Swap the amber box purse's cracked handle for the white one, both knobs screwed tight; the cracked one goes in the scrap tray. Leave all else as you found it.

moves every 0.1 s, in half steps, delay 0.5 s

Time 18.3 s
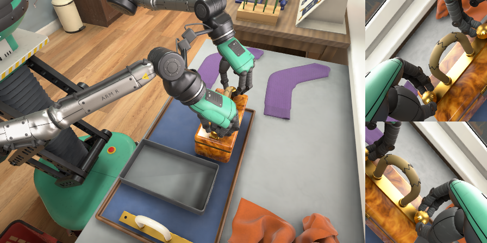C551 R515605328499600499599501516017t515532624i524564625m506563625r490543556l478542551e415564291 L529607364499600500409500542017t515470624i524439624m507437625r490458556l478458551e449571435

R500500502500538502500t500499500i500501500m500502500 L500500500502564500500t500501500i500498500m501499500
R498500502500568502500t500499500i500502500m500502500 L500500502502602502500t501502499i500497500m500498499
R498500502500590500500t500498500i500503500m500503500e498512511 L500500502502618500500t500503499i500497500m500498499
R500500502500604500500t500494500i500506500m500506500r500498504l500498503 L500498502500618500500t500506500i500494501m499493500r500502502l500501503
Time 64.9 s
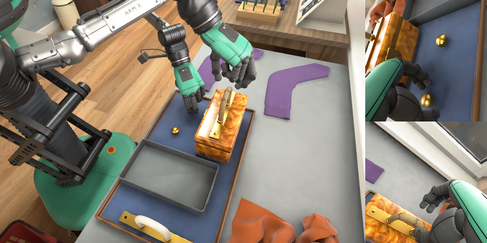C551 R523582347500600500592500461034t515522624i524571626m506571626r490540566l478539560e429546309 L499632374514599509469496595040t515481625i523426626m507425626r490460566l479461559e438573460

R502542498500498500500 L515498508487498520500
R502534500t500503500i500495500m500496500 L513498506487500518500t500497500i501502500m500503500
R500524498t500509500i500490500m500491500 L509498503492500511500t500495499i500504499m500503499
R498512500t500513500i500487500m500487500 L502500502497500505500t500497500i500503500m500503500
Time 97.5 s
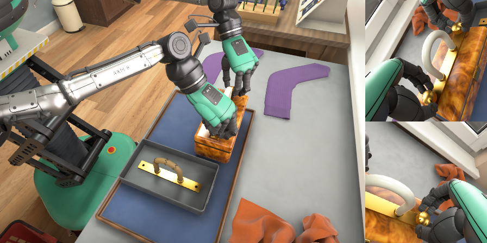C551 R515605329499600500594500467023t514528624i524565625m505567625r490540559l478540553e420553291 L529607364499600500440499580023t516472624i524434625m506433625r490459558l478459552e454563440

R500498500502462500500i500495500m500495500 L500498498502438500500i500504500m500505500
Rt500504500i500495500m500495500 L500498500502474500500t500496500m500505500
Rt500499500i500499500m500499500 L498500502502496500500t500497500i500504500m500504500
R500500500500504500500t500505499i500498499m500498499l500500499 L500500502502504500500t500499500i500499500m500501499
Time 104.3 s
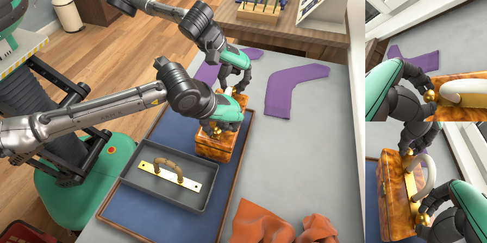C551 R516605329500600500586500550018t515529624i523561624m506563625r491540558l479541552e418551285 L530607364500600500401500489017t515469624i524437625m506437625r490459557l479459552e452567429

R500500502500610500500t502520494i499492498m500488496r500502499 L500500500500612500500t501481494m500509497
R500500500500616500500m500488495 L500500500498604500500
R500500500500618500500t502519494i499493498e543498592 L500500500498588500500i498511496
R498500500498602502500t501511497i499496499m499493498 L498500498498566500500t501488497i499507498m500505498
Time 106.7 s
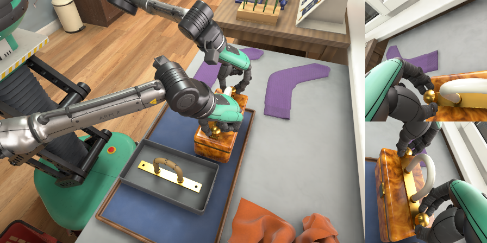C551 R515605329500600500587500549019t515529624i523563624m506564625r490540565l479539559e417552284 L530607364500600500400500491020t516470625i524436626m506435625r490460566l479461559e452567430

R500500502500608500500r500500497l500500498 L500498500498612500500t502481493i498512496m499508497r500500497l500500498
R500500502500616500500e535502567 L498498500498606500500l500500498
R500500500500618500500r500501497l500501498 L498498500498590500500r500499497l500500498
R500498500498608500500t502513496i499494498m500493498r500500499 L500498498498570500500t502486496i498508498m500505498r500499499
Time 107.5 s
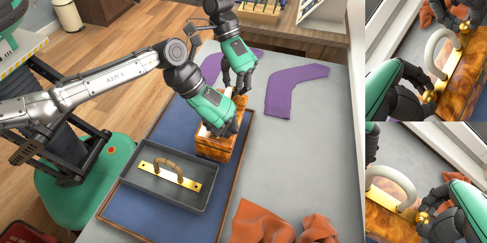C551 R516605329501600501578500437017t514532624i524562625m506564624r491541558l479540553e423552295 L530607365500600501462499593016t515469624i524437625m506437624r490459558l479460553e455561438

R496500499500384500500t500498500i500503500m500502500 L498498500500416500500t500501500i500497500m500497500
R498498498500382500500t500493500i500505501m500505500r500500501l500499501 L498500500500402500500t500506500i500493500m500494501r500500501l500500501
R498500498500388500500i500505501r500500502l501499503 L500500498500392500500r500500502l500501503e481536497
R500500498502396500500t501498500i500501500m501500500r500498503l501498503 L502500500500388500500t500502500i500499500m501499501l500501504
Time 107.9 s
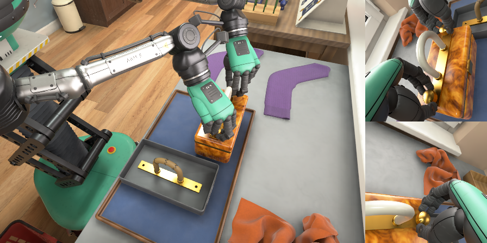C551 R516605329500600500577500436021t514529624i524564625m506566625r491540559l479540554e425552301 L530607364500600500463500593021t515471624i524436625m506436624r490460559l479460554e456560435

R500500498502410500500i500499500r500499503 L500500498500384500500r500500502l500500504
R502498498502428498500t501503500i500497500r499500505l500500503 L500498500502392498500t500497500i500503500m500502500r500500505l501500503
R500498500502454498500t500505500i500496500m500496500 L500498500502426498500t500495500i500505500m500505500
R500498500502478500500t500504500i500495500m500496500 L500498500502464500500i500505500m500505500
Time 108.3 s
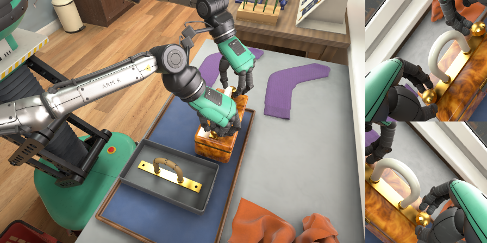C551 R515605329499600499600501499031t514524624i524569625m506570625r491540560l479539555e418551285 L529607365499600500419499558031t515476624i524430626m506430625r490460560l478461555e452564441

R500500500502496502500t500504500i500496500m500496500 L500500502502492500500t500496500i500505500m500505500
R500500500500504500500t500501500i499500500m500501500 L500500502502502500500t500499500i500501500m500501500
R500500500500506500500t501507498i499498499m500498499r500501498l500500499e499492496 L498500502502506500500t501492498i499504499m500504498r499500499l500500499
R500498500500510500500t501515496i499494498m500495498r500500497l500500498 L498500500500512502500t501484495i499508497m500507496r500500497l500500497
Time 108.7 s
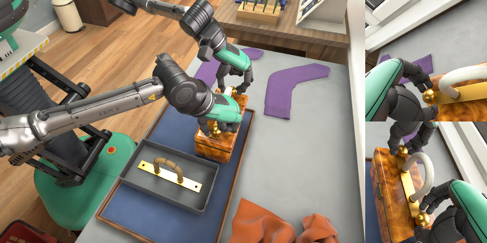C551 R515605329500600499588500548026t515526624i524566625m506568625r490540566l479539559e418551284 L530607364500600499400500493026t515473624i524433626m506433625r491460565l479461559e452568430

R500498500500528500500i500495498l501500497 L500500500500546502500t502480493i498510496m499509495r500500497
R498498502500548500500i500494498m499494498r500500497l501501497 L500500500500582500500t501482494m499509497r500500497l501500497
R498498502500572500500t502514496i499494498m499493498r500500497e499508504 L500498500500606498500t501481494i498510497m500509497r500500497l501499497
R500498502500590500500t503516495i499492498m499491497r500500497l501500498 L500498500500612500500i499511497r500500497
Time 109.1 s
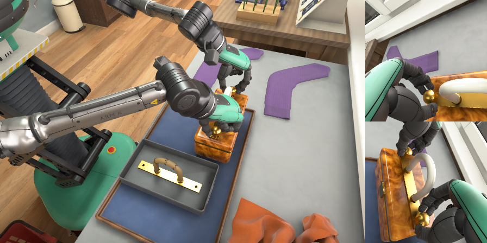C551 R515605329500600500588500548020t515529624i523563625m506565625r490540565l479539559e418551284 L530607364500600500400500492019t515470624i524436626m506436625r490460565l479461559e452568429

R500498502500606500500t503517495m500490497r500500497l500500498 L500498500500612500500r500500497l500500498
R500500502500614500500t503519494i499491498m500490496l500500498 L500498500498608500500t500482494r500500497l500500498
R500500500500618500500m500489496r500501497l500501498e540500585 L500498500498594500500
R500498500498612500500t502516495i498493498m500491497 L498498500498576500500t500485495i498508497m500507497
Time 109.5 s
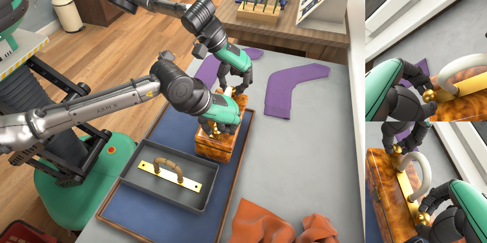C551 R515605329499600500598501521018t514531624i524562624m506565625r490540562l479540556e417551283 L529607364500600501407499537017t516469624i523437625m506437625r490460562l479461555e451567437

R498498500498578500500t501506498i499498499m500497499r500500501l501500500 L498498498498550500500t500494498i499503499m500503499r500500501
Rt500499500i500501500m500501500l500499501 L498498498498522500500t500501500i500499500m500499500l500500501
R498500500498470502500i500501500m500501500 L498498498500482500500t500501500
R498500500498418502500t500499500i500502500m500502500 L498498500500448500500t500501500i500498500m500498500
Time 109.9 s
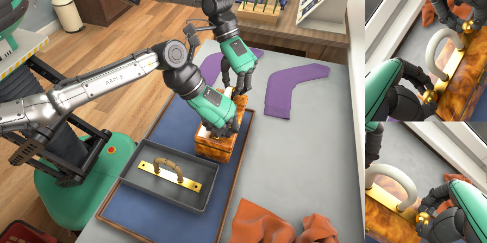C551 R516605329500600501580500440017t515531624i524561625m506564625r490540558l479540553e422553294 L530607365500600501460499592017t516469624i524437625m506437625r491460558l479460553e455562437

R496500499500388500500t500498500i500503500m500502500e462500401 L498498500500420500500t500501500i500498500m500498500
R498498498500380500500t500495500i500506500m500505500r500500501l500500501 L500500500500404500500t500504500i500495500m500495500r500500501l500500501
R498498498500384500500t500494500i500506500r500500502l500500503 L500500500500394500500t500505500i500495500m500494500r500500502l500501503
R500498500502392500500t500498500i500502500m499500500l501500504 L500500500500388498500t499502500i500498500m500498500l500501504
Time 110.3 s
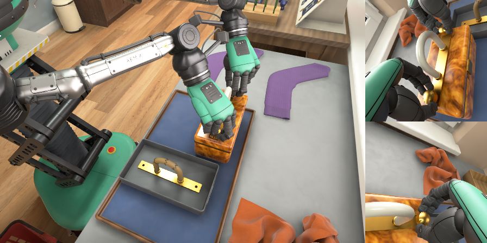C551 R516605329500600500574500433020t515529624i524563625m507566625r490540560l478539553e425552302 L530607364500600500465500594021t516472624i524436625m506436625r491460559l479460553e456560434

R500500498502408500500m500498500r500500502l501500504 L500498500500386498500r500500502l500500504
R502500498502424498500t500502500i500499500r500500505l501500503 L500500498500388498500r499500505l500500503
R500498500502450498500t500505500i500496500m500495500l500500502 L500498498500418500500t500496500i500504500m500504500
R500500500502474500500m500495500 L500498498502458500500m500504500
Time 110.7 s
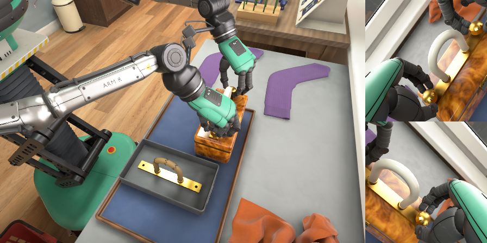C551 R515605329499600499600501496030t515525624i524568625m507570625r490540561l478539555e419552286 L529607365499600500421499561029t516475624i524431625m506431625r491460560l479461555e452565440

Rt500504500i500496500m500495500 L500498502502486500500i500504500m500504500
Rt500501500i500501500m500499500 Lt500497500i500504500m500504500
Rt501508498i499498499m500497498r500501498l500500499 Lt500499500i499500500m499500500
Rt502516495i499494498m500494497r500500497l500500497 Lt500493498i499502499m500502499r500499499l501500499
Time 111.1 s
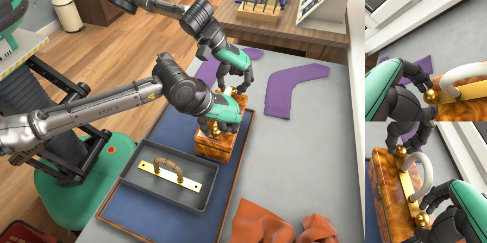C551 R515605329500600499588500547026t515526624i524567625m506567625r490540566l479539559e418551284 L529607364500600499400500495027t515474624i524432625m506432625r490460565l478461559e451568430

Rt502520493i499492497m500492496r500500497l501500497 Lt501485496i499506498m500505498r500500497l501499497
Rm499491496r500500497 L500500500500504500500t501484495i499507498m500507497
R500498502500522500500t501518494i499493498m499490496r500500497l501501498 L500500500500538500500t502484495i499509498m500508497r500500497l501500497e503494532
R500498502500548500500r500500497l501501498 L500500500500582502500r500500497l501500498
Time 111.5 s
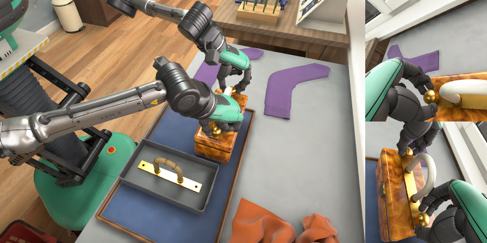C551 R515605329500600500586500550021t515528624i524565625m506564625r490540566l479539559e418552285 L530607364500600500401500488020t515472624i524436625m506436625r490460566l478461559e452568429

R498498502500574500500r500500497l500500498 L500500500500610502500t502482494i499510497m500509496l500500498
R500498502500590500500i499493498r500500497l500500498 L498500500500616500500m499509497r500499497l500500498
R500498502500604500500 L498500500500612498500l500499498
R500498502500614500500r500501498l500501498 L498500500498610500500r500499497l500499498
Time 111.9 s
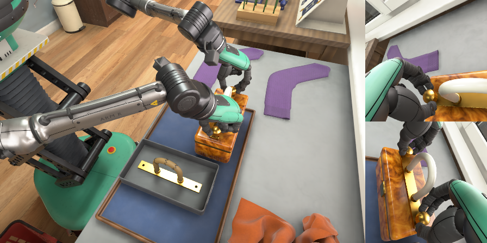C551 R515606329500600500591500542017t515531623i524562624m506563624r490540561l479540555e418552284 L530607364500600500400500504017t516469624i524437625m506437624r490460562l479461556e452568431

R500498502500618500500 L500498500498598500500
R500498502498616500500t503516495m500491497 L500498500498582500500t501484495i498508498m500507497l500500499
R498498500498586500500t501508498i499497499m500496499 L500498498498554500500t500492498i499504499m500503499
R498498500498544500500t501500500i500501500m500501500r500499501l500499501 L498500498498526500500t499500500i501500500m500499500r500500501l500500501
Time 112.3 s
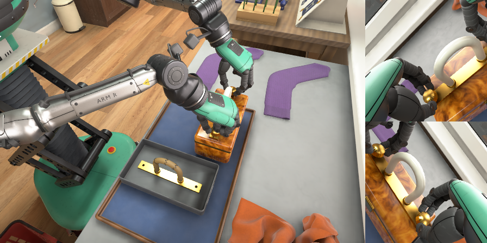C551 R515606329500600501598501480017t514531623i524562624m506563625r491540558l479540553e418552286 L530607365500600501431499573016t516469624i524437625m506438624r490459559l478460553e453564440

R498498500498482500500t500499500i500501500e497494484 L498500498500490500500t500501500i501499500
R500498500498428502500t500498500i500502500m500501500 L498500500500456500500t500501500i500498500m500498500
R498498498500392500500t500498500i500502500m500502500 L500500500500426500500t500501500i500497500m500498500
R498500498500382500500t500497500i500504500m500504500e459498411 L498500500500406500500t500503500i500496500m500496500
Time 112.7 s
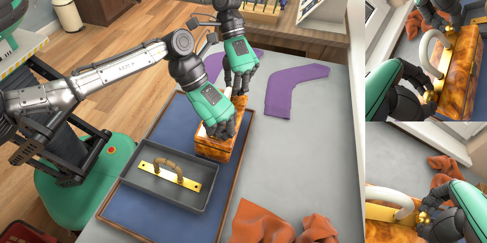C551 R516606329500600501567500426017t514531624i524562624m506564625r491541557l479541552e425553302 L530607365500600500472500596017t516469624i523437625m505438625r490459557l478460552e456560434

R498500498500384500500t500494500i500505501m500505500r500500502l500500503 L500498498500394500500t500505500i500495500m500494500r500500502l501501502
R500498500500392500500t500498500i500502501m500501500r499501505l500499504 L500498498500388500500t500502500i500499500m501498500r500502503l501501504
R500498498502404500500t501500500l500500502 L500500498500386500500t500501500m501499500r500501506
R502498498502420498500t501500500i500501500m501500500r500500504l501500504 L500498500500386498500i499500500m501499500l500501504
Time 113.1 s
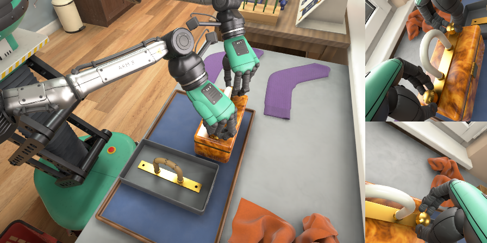C551 R516605329499600500589500454022t514528624i524564624m506566625r491540558l478540553e422553294 L530607365500600500450500587022t515471624i524434625m505435625r490459558l478459553e454562438

R502498498502444498500t501504500i500495500m500496500r500500504 L500498500500410498500t500496500i500504500m500504500r500499504
R500498500502470500500i500496500 L500498500502450500500i500504500l500500502
Ri500495500m500495500r500500501 Lt500496500i500504500
R500500500502500500500t500501500i500500499m501500500 L500500502502500500500t500497500i500503500m500504500
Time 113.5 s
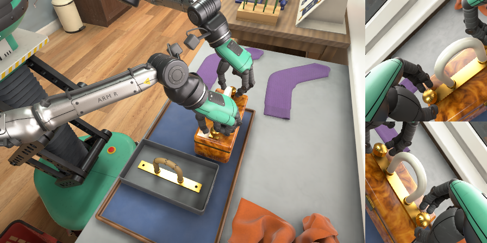C551 R515605329499600499597501526029t514525624i524568625m506569625r490540563l478539556e417552284 L529607364499600500405499530028t515475624i524432625m506431625r490461562l479460556e452566438

R500500500500506500500t500507499i500498499m500498499r500500498l500500499 L500500500500506500500t500495499m500501500
R500500500500508500500t501515496i499494498m500495497r500500497l500500497 L500500500500508500500t501487496i499505498m500504498r500500497l500500498
R500500502500520500500t502519494i499492498m499492497r500500497 L500500500500530500500t502480493i498509497m499507496l501500497e502494528
R500500502502538500500r500500497l501500497 L500500500502568500500r500500497
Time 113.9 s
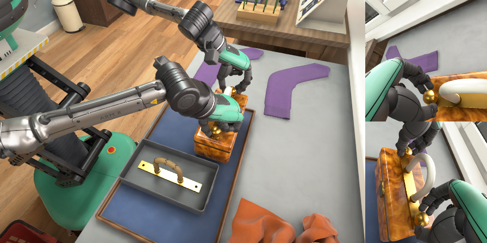C551 R515605329500600500586500550022t515527624i524563625m506564625r490540566l479539559e418552285 L530607364500600500401500489021t515472624i524435625m506435625r490460566l478461559e452567429

R500500502500562500500t502518494i499491498m499491497r500500497 L500498502502598500500t501482494i498510497m500509497r500500497l501499497
R500500502500584500500m500491497r500500497l501501498e508496509 L500498502500612500500r500500497
R500500502500600500500r500500497l500500498 L500498500498612500500i499511497r500500497l500500498
R500500502500612500500l500500498 L500498500498610500500r500500497l500500498
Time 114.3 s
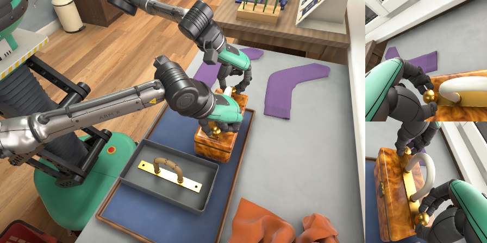C551 R515605329500600500591500541018t515530623i524562624m506563624r490540563l479540557e417552284 L530607364500600500400500503017t516469623i524436625m506436624r490460563l479461557e452567432

R500500502500618500500t502518494r500501497l500500498 L500498498498600500500
R500500500498618500500e544496596 L500498498498586500500t500482494r500499498l500499498
R498500500498594502500t501509498i499496499m500495499r500500499 L498498498498560500500t500491498i499505499m500504499r500500499l500500499
R498498500498554502500t501500500i500501500m500499500r500499501l500500501 L498498498500534500500t500499500i500499500m500499500r500500501l500500501
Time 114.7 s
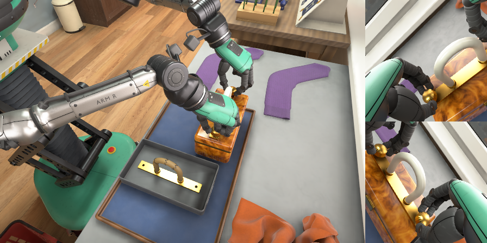C551 R515605329500600500600500493017t515530624i524561625m506563624r490540560l479540554e418552286 L530607365500600501422499563017t516468623i523436625m506437624r490460560l479460555e453563441

R498500500498496502500t501499500m500501500 L498498498500498500500t500501500i500499500
R498500500498436500500t501499500i500502500m500501500r500500501 L498498498500462500500i500498500m500498500
R498500500500396500500t500498500i500502500m500502500r500500501e463504407 L498500500500430500500t500501499i500497500m500498500
R496500501500382500500t500497500i500503500m500503500 L500500500500408500500t500502500i500497500m500497500
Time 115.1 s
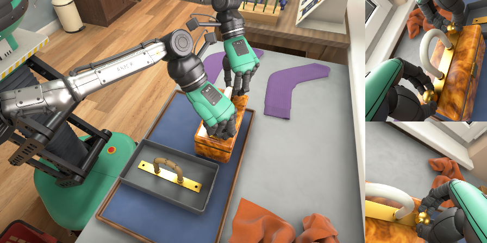C551 R516605329500600501565500424018t514530624i524562625m506564625r491540557l479540552e425552301 L530607365500600500473500596018t516470624i524437625m506437625r490460558l479460552e456559435

R498498500500384500500t500495500i500506500m500506500r500500502l500500502 L500500500500396500500t500505500i500495500m500495500r500500502l500500502e480532515
R498500498502390500500i500506500m500504500r500500503l500499504 L500500500500390498500i500496500r500500504
R502498498502402500500t500500501i500502500m500499500r500500504 L500500498500386498500t499501500i500499500m500500501r500500504
R502496498502416498500m500498500r499501503l500499504 L502498500500386498500r499499503l500500502
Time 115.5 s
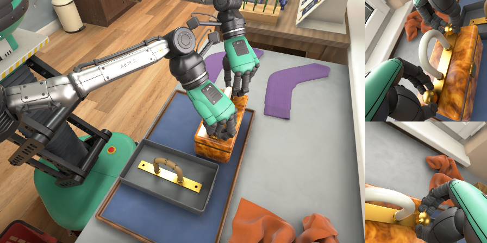C551 R516606329500600500587500450022t515528624i524564625m506566625r491540559l479540553e422553294 L530607364499600500453499588022t516472624i524435625m506435625r490460559l479460554e455561439

R502496500502438498500t500505500i500496500m500496500r499500504 L500498498500404500500t499496500i500505500m500504500r500500503l501501504
R500498498502464500500t500506500m500495500 L500498500502442500500m500505500
R500500500t500505500i500496500m500495500r500500502 Lt500497501i500505500m500505500
R500500500500500500500t500499500i499496500m500496500 Lt500497501i500504500
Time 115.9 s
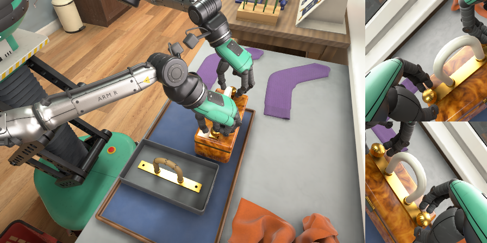C551 R515606329499600499595501530030t515524624i524569625m506569625r491540563l478539557e417552284 L530607364500600499403500524030t515475624i524430625m506431625r490460563l478460556e452566438

R500500502500506500500t500505498i499499500m500499499 L498500502500504500500t500497500m500501500
R500500500500506500500t501514496i499497499m500496498r500500497l501501498 L498500502500506500500t501496498i499502499m500503498
R500498500500516500500t502521493i499493497m500493496e499492494 L500500502500524500500t501490497i499504499m500506498r500500497l500500498
R500498502502534500500t502520493m499491496r500500497l501501497 L500500500502560502500t501487496i499506498m500507497
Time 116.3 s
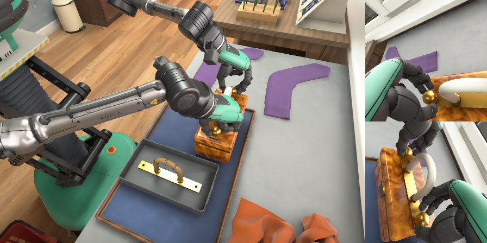C551 R515605329500600500586500550021t515529625i524565625m506564625r490540566l478539559e418552284 L530607364500600500401500489021t515472624i524436625m506436626r491460566l479461559e452568429

R500498502500558500500t502519494i499492498m499490497r500500497 L498500500500594502500t501487496i499507498l501500497
R499498504500580500500m499490496r500500497l501500498 L498500500500610500500t500486495m500507497r500500497
R499498504500598500500r500500497l500500498 L498498500498612500500t501483494i498508497m500508496l501500498
R500498502500610500500r500500497l500500498 L500498500498610500500t501483494i498509497m500509496r499500497l500500498
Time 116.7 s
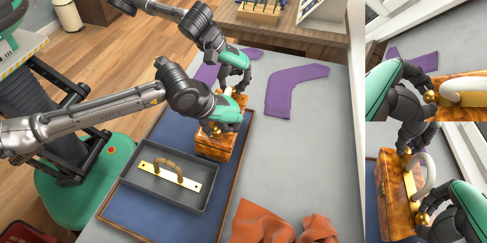C551 R515606329500600500590501543017t515531624i523563624m507564625r490540564l479540557e418551284 L530607364500600500400500501018t516470624i524437625m506438625r491460564l479461558e452568431

R500498502500616500500e536500571 L500498500498604500500r499500497l500500498
R500498500498618500500r500501497l500501498 L500498500498588498500l500500498
R500498500498602500500t502511497i499495499m500494498r500500499l500500499 L500498498498566498500t500489497i499505498m500505498r500500499
R498498500498562500500t500502500i500499500m500499500r500500501l500500501 L500498498498538500500t500498500i500501500m500501500r500500501l500500501
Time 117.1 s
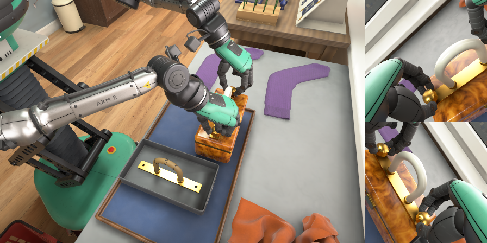C551 R515606329499600500600501497017t514532624i523563625m506564625r490540561l479540555e418551285 L529607364499600501420499560017t516469623i524437625m506438625r491460561l480461556e452565440

R498498500498508500500t500499500i500501500m500501500 L500498498500506500500t500501500i500499500m500499500
R498498500498448500500t500499500i500502500m500501500 L498498498500468500500t500501500i500498500m500498500
R498500500500404500500t500498500i500502500m500502500e468500412 L498498500500436500500t500501500i500498500m500498500
R498500498500384500500t500498500i500503500m500502500 L498498500500412500500t500502500i500497500m500497500
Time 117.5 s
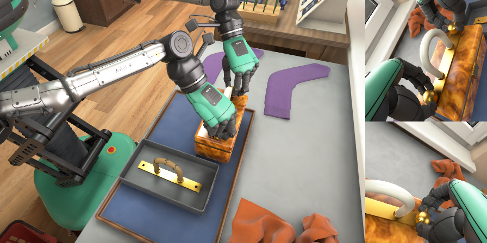C551 R516606329500600501570500429017t515531624i523563625m506564625r490540558l478540553e425552301 L530607365500600500469500595017t516470623i523437625m507438624r490460559l479461553e456560435

R498498498500382500500t500494500i500505500m500506500r500500502l500500501 L500498500500400500500t500505500i500495500m500494500r500500502l501500502
R498500498500388500500i500505500m500504500l501499503 L500500498500392500500i500495500r500499504l501501502
R500498498502398500500t501499500i500501500m501500500r500500502l501499504 L500502500500386500500t499501500i500499500m500499500l500500503
R502498498502414500500r500500502l501499504 L500500500500384500500r500499503l500500502
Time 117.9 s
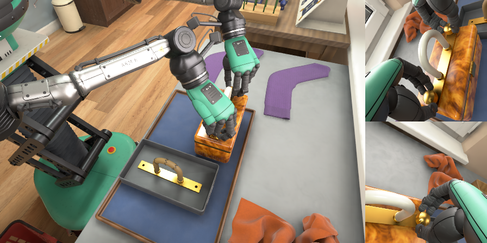C551 R516606329500600500585500447022t515529624i523565625m506566625r490540559l478540554e423552295 L530607364500600500455500589022t516472624i523435625m507435625r490460560l479461555e455562438

R502498498502434498500t500505500i500497500m501497500r500500505l500500503 L500500500500398500500t500496500i500502500m500503500r500500503l500500503
R500498500502460498500t500505500i500496500m500495500r500500504 L500498498500434498500t500496500i500503500m500504500l500500502
R500500500502482500500i500496500m500495500 L498500500502472500500t500496500i500503500m500504500
Rt500499500i500496500m500496500 L498500502t500497500i500503500m500504500
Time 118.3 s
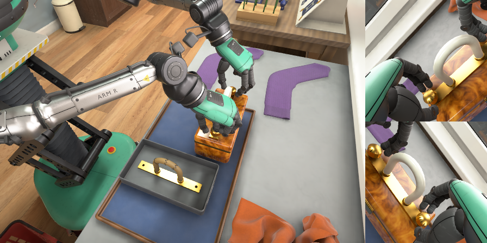C551 R515606329499600499598501520031t515524624i524570625m506570625r490540562l479539557e417551284 L530607364499600500407499537031t515476624i523430625m507430625r490460563l479461557e452566438

Rt500503499i500499500m500500499 Lt500497500i500503500
Rt501512497i499497499m500497498r500501498l500500498 Lt499500500i500499500m499500500
Rt501515496i499496499m499495498r500500497l501500497 Lt500492498i500502500m499503499r500500498l500500498
Rt501511497i500498499m500496499r500500497 L500500500500498500500t501484495i499506498m500507497r500500497l501500497
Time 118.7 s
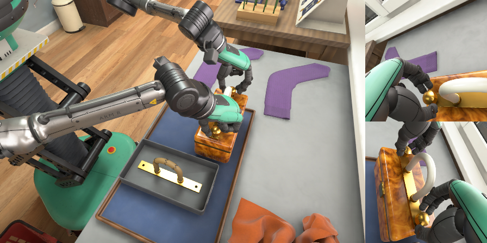C551 R515605329500600500586500551022t515528625i524565625m506564625r490540566l479539560e418551284 L530607364500600499401500489022t515472624i523434625m507435625r490460566l479461560e452567429

Rt501512497i500496499m500494498r500500497l501501497 Lt502480493i499509497m500510496r500500497
Rt501513496i499495498m500493497r500500497 Lt502482494r500500497l501499497
Rt501514496r500500497l500500498 Lt502481494i499508498m499510496r500500497
R500498500500506500500t502515496i499494499m499492498r500500497l500500498 L500498500500512500500t501486496i499506499m500508497r500500497l500500498
R500498500500530500500l500500498e498490490 L500498500500552500500t501488497i499505499m500507498r500500497l500500498
